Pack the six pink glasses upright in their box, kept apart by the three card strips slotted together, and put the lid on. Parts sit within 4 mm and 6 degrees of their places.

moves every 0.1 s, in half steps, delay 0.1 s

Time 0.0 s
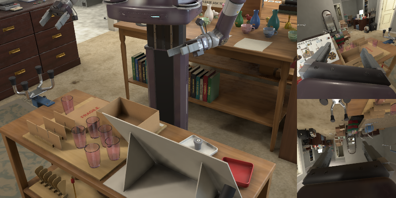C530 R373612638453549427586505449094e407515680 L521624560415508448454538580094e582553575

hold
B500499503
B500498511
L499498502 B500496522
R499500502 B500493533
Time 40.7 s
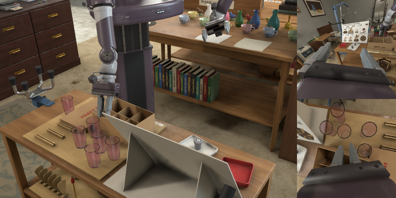C530 R449667512491589455403502522020e448559576 L569624608479508403410538522094e600553662

R483498460501466498500
R480498467499466497500
R476498474499466497500
R472500483498464499500
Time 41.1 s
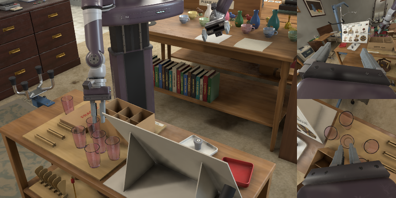C530 R445667503504589455400503496020e441558568 L569624607479508403410538522094e600553662

R470500489498464499500
R467500494496466498500
R466500498496466498500
R465500500498466499500
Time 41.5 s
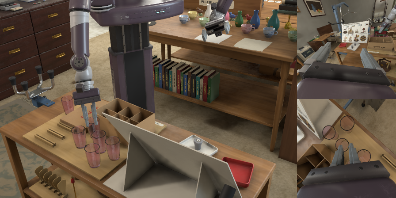C530 R439668501516588456405503470020e432560566 L569624607479508403410538522094e600553662

R463500504498466499500
R464500506496466498500
R464500508496466500500
R462502507496466500500
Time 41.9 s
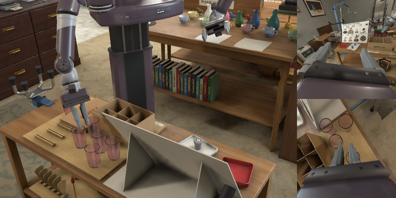C530 R431668501528588460416502446020e423563566 L569624607479508403410538522094e600553662

R462502507496466498500
R466500509498468499500
R468500508497472501500
R478500506497480501500
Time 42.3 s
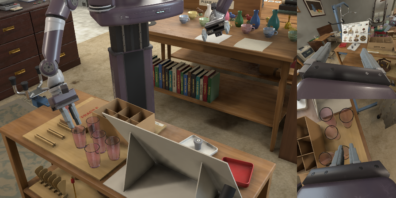C530 R423668503537587467433500426020e415567566 L569624607479508403410538522094e600553662

R485498504498488499500
hold
hold
hold
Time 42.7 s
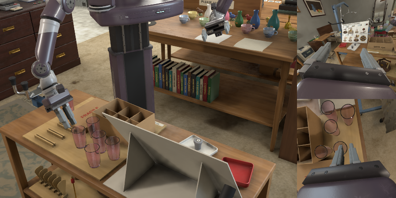C530 R420669503539586469439500421020e413569566 L569624607479508403410538522094e600553662

hold
hold
R501498503
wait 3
R504506500500498500500
R507514499
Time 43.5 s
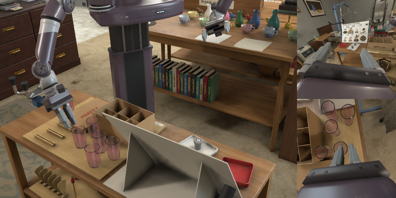C530 R420669503539587469439499421020e414569566 L569624607479508403410538522094e600553662

R508526497
R508530497498500499500
R504526500
R502518501
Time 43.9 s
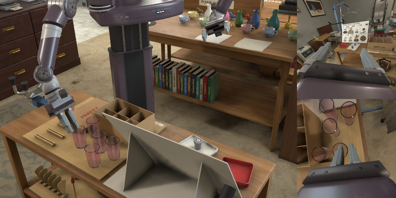C530 R422675503540586469439500421020e415576566 L569624607479508403410538522094e600553662

hold
R499500502
hold
hold
R499498502500500500492
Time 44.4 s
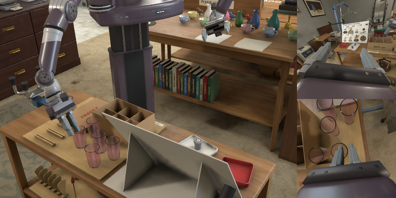C530 R422677503540586469439499421020e415577566 L569624607479508403410538522094e600553662

hold
R499498502500500500495
hold
R501498503500500500497
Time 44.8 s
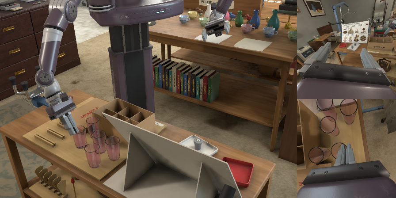C530 R422677503540586469439500421006e415577566 L569624607479508403410538522094e600553662

hold
R499496502
R499482502
R502464501
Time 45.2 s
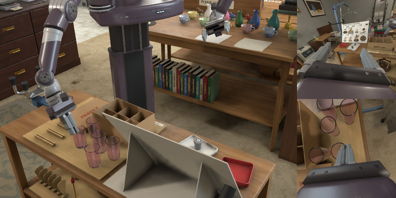C530 R422676503540586469439500421005e415576566 L569624607479508403410538522094e600554662

R507440503
R512420507
R527408512
R546410516
